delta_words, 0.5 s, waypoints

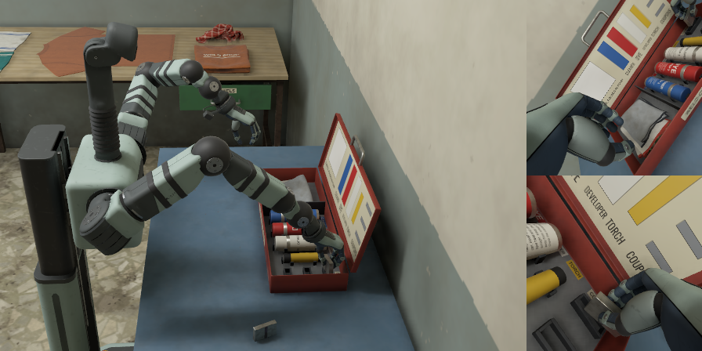R 206 1066 1326, 0 100 1, 97 0 24, 6, tips 10 29 104, 17 48 105, 3 48 105, -11 47 102. L -29 907 1709, 9 100 -1, -99 9 9, 23, tips 13 -21 104, 18 -57 105, 3 -57 105, -11 -57 103. Base. Camera 1132, 1 52 86, 100 -3 0

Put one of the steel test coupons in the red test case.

R right 2 down 3 tipaway 5 cw 2 tipleft 1 close 6t502524490i500487495m500492496r501497499 L right 0 tipaway 0 open 1t500500500i500499500m500500500r500500500 B500500500
